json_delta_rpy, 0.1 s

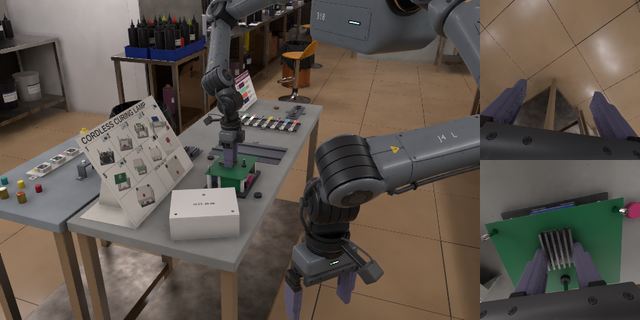R 251 -297 82, 0 0 -100, -68 -73 1, 39. L 400 430 167, 0 0 -100, 100 0 0, 94. Base. Camera 739 842 693, -37 -82 -44, -91 42 0

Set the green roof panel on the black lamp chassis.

{"right": {"position": {"x": 0.0, "y": 0.4, "z": -0.3}, "rotation": {"roll": 0.1, "pitch": 0.1, "yaw": 0.0}, "grip": 0.57}}
